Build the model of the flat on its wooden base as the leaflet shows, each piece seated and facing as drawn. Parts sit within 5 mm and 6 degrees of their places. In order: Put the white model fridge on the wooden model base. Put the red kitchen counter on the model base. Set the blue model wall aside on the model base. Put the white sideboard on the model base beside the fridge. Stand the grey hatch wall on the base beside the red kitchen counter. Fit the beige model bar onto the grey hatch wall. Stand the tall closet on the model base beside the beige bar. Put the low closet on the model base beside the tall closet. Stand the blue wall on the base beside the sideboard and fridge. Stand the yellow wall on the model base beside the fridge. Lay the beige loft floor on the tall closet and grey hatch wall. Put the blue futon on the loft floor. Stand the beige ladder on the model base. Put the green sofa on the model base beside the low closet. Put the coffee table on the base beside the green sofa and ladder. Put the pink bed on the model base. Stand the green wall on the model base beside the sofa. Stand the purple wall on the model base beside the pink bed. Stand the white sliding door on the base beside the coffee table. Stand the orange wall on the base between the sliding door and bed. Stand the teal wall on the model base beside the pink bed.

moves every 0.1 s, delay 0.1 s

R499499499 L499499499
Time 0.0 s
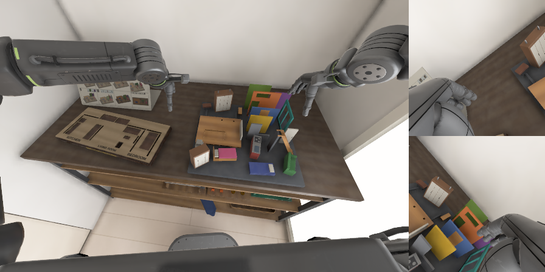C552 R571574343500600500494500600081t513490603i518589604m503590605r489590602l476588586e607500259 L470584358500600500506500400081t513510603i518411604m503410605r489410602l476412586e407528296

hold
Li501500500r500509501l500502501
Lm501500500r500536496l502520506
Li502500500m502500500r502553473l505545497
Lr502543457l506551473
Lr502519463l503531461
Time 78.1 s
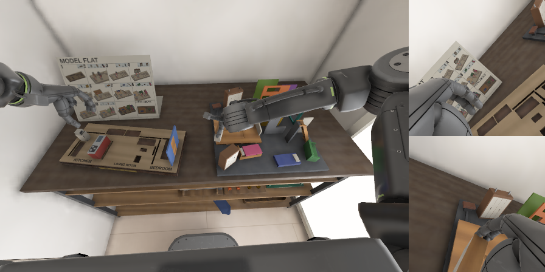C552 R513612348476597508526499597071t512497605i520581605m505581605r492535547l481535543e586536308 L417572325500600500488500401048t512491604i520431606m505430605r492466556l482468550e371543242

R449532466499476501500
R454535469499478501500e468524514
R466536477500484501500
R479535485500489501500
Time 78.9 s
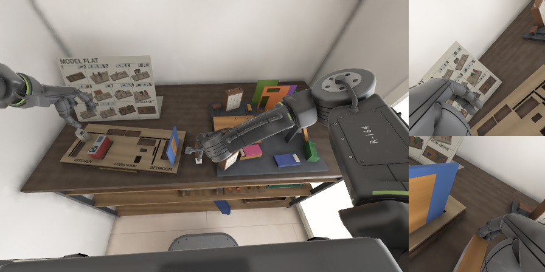C552 R494630335474597499494499600071t512497605i520581605m505581605r492535547l481535543e572550314 L417573325500600500488500401048t512491604i520431606m505430605r492466556l482468550e371543242

hold
Rt502519501i498489501r500501500
hold
hold
R501500500
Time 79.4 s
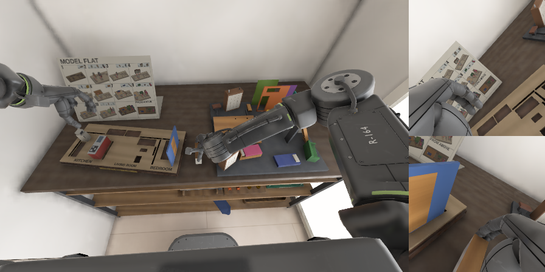C552 R494631335474597499494500600071t513497605i519581605m505581605r492536547l481535543e572550314 L417573325500600500488500401048t512491604i520431606m505430605r492466556l482468550e371543242

R502500501
hold
hold
Rt500519501i500489501m501491500
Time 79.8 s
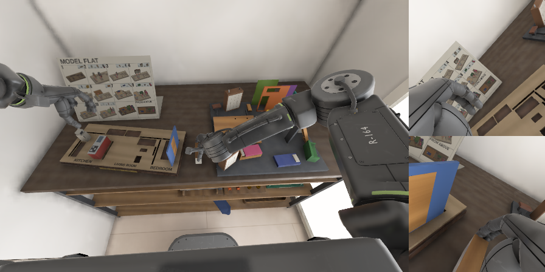C552 R494631335474597499494500600071t513497605i519581605m505581605r492536547l482535543e572550314 L417573325500600500488500401048t512491604i520431606m505430605r492466556l482468550e371543242

hold
hold
R500503500501500500500
R500506500501499500500
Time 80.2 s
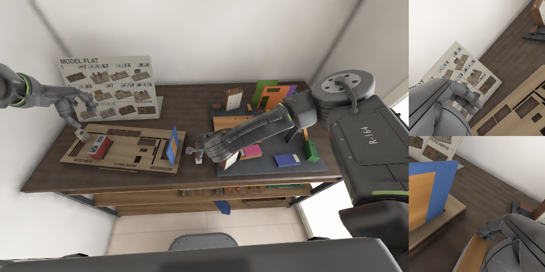C552 R494631335474597499494500600071t513497605i520581605m506581605r492536547l482535543e572550314 L417573325500600500488500401048t512491604i520431606m505430605r492466556l482468550e371543242

R500508500
R500508499501499500500
R501506499
R501503499
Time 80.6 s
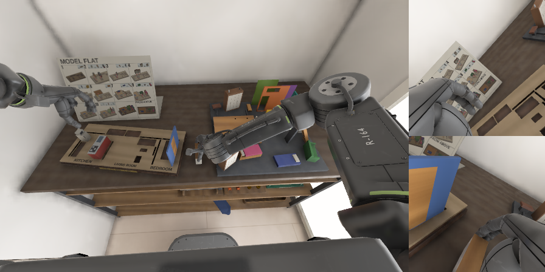C552 R494633335474597500493499600071t513497605i520581605m506581605r492536547l482535543e571552315 L417573325500600500488500401048t512491604i520431606m505430605r492466556l482468550e371543242

hold
hold
Rt500514501i499491501m500493500
Rt500505500i500497500m500498500
Rt500499500i500501500m500501500
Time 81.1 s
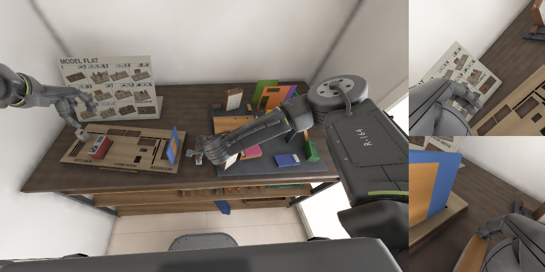C552 R494634335475597500493498600071t513497604i520581605m506581605r492536547l482535543e571553315 L417573325500600500488500401048t512491604i520431606m505430605r492466556l482468550e371543242

Rt500499500i500502500m500502500
Rt500499500i500502500m500502500
Rt500499500i500502500m500502500
Rt500496499i500505499m500505500r500499501l500499501
